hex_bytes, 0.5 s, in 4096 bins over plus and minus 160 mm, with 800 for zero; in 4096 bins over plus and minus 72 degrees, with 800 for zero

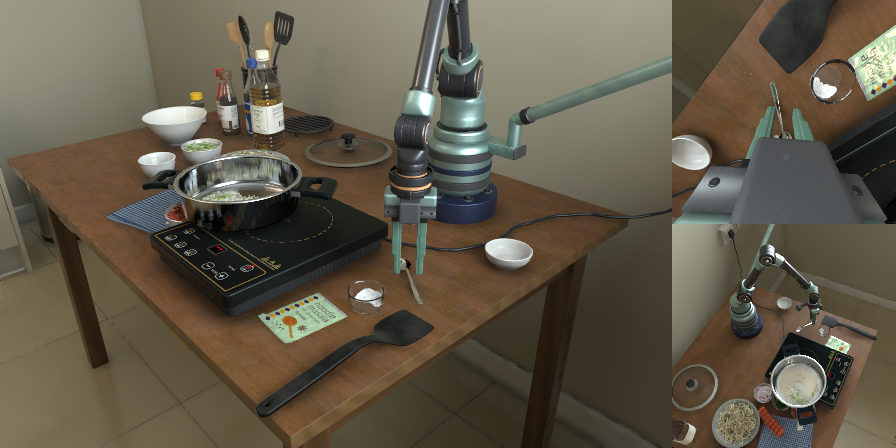R 107 502 826, 0 100 -1, -99 0 14, 25. Camera 556, -1 45 89, 100 3 0

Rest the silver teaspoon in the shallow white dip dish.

7B17888108017F8673AEF
